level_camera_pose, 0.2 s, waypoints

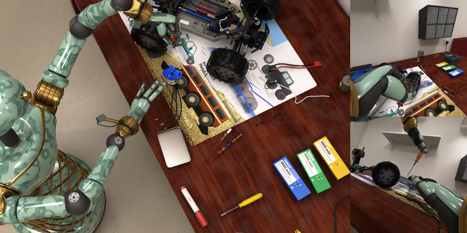R -131 1661 708, 8 70 71, 72 -54 44, 23, tips 46 87 63, 22 117 86, 3 128 85. L -26 1455 787, 31 74 -59, -89 2 -45, 0, tips 12 -34 103, 15 -42 103, 6 -38 52. Camera 2443, -2 93 36, 100 2 0
R467915427508570571572446544023t500500500i500500500m500500500 L494864447531574441411502455000t500500500i500500500m500500500

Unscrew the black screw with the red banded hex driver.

R467915427508570571572446545023i500502497 L493863446529572437410499457000t503480491i502515493m500500501
